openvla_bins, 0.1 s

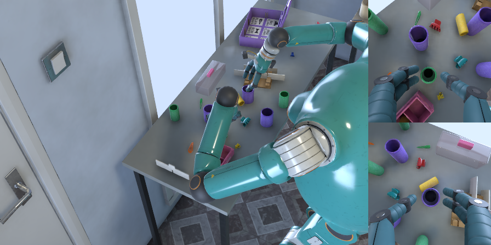R 246 -154 1844, -34 60 72, 5 -76 65, 51, tips 0 -34 145, 12 33 147, -12 33 147. L 140 -4 1747, 2 32 95, 98 -20 5, 41, tips 0 30 145, 12 -28 147, -12 -28 147. Base. Camera 1396, -9 -66 -75

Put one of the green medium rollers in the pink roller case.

128 128 128 128 128 128 102 128 128 128 128 128 128 128 128 128 128 132 133 128 128 128 63 128 128 128 128 128 128 128 128 128 128 128 128
